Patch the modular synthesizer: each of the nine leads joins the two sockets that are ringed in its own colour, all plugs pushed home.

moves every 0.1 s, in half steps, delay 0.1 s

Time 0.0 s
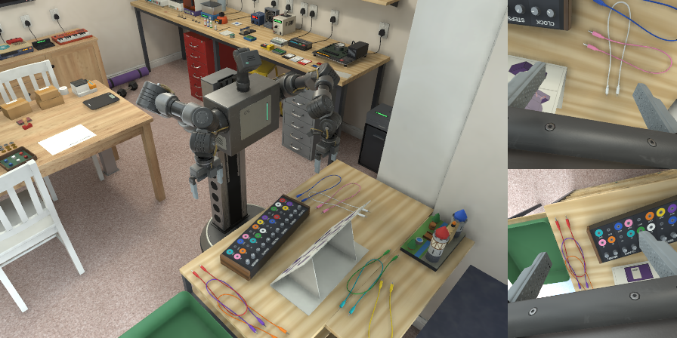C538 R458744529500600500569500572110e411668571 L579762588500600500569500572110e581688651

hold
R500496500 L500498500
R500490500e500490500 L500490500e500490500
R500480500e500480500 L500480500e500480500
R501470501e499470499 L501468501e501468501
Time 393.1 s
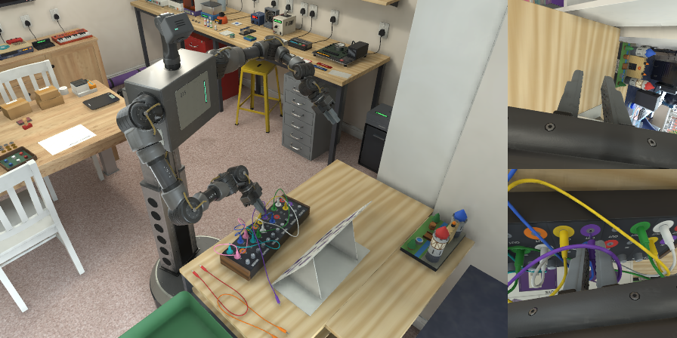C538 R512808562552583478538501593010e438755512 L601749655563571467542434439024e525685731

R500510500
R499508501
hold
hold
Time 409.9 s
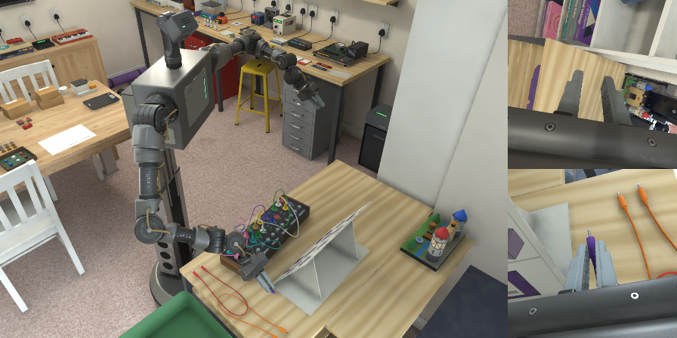C538 R516805465563566459437511423010e405746483 L588749693568571481554434449024e498685751

R497396542543458475500
R497396551545456475500
R498396558547456476500
R501398569551462486500
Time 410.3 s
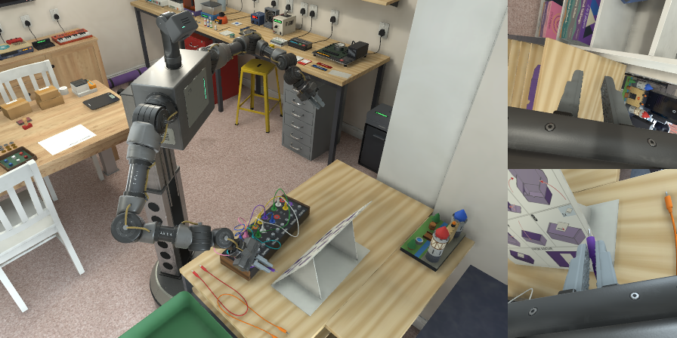C538 R515783474580560499466544417010e396731470 L588749693568571481554433449024e498685751

R502398579555468496500
R504402592559474509500
R506404603564478516500
R509406609564480519500
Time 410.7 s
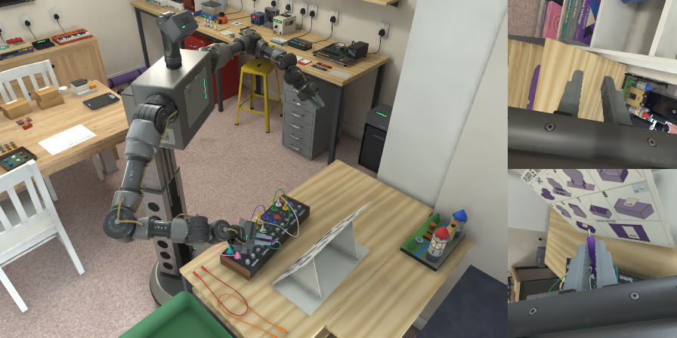C538 R516763492577552538482574435010e401723464 L588749693568571481554434449024e498685751

R512408612564480519500
R512418612562480520500
R512428615561482522500
R513450605552492533500
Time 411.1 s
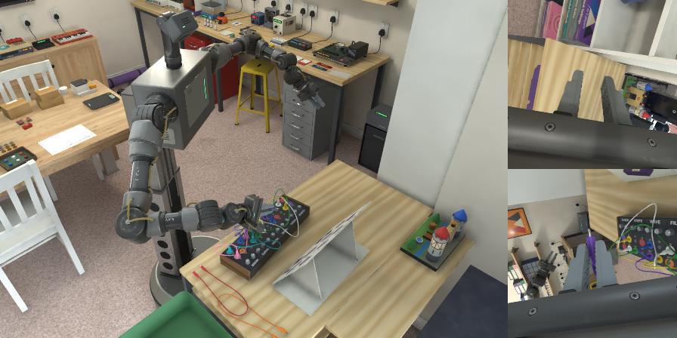C538 R518745515563538567476592470010e413727466 L588749693568571481554434449024e498685751

R513470593542504546500
R514486588535510555500
R514496585531512557500
R515502586531512557500
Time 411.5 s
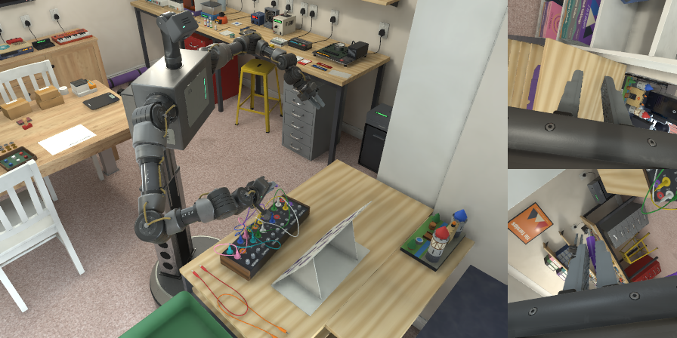C538 R521740534553536577446584499010e427732471 L588749693568571481554434449024e498685751

R515506586531512557500
R514506588532512558500
R514508588532514558500
R514514585531514557500
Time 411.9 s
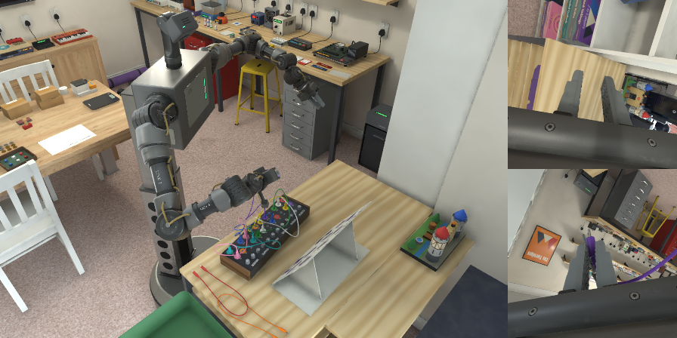C538 R524741553545539581418553521010e441738480 L588749693568571481554434449024e498685751

R514522585526514555500
R516538591512524547500e548538568
R521556601494534537500
R521572601483540531500
